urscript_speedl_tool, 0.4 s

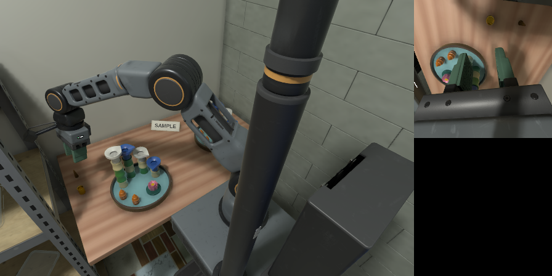R -393 516 514, -12 98 -14, -78 0 63, 37. Base. Camera 704, 2 65 76, 100 -4 0

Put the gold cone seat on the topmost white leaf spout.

speedl(in_tool([0.001, 0.033, 0.215, -0.05, -0.10, 0.26]), a=5)
rq_move(154)
set_base([0.000, 0.000, 0.000])
